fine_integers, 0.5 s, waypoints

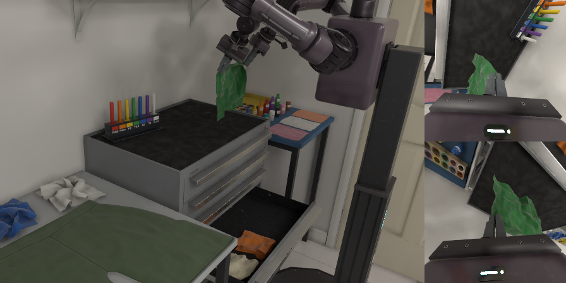R 501 -110 1226, 50 10 -86, -57 79 -24, 2. L 504 95 1228, 50 -8 -87, 84 30 45, 2. Base. Camera -236 1360 1545, 47 -79 -39, -84 -54 7
50130,-10963,122618,-8776,24616,-1030,236,50369,9507,122799,15962,21251,3360,191,0,0,0

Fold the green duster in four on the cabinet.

50177,-11408,122818,-8769,24682,-1035,0,50323,9951,122799,15955,21262,3380,19,-3,8,-2
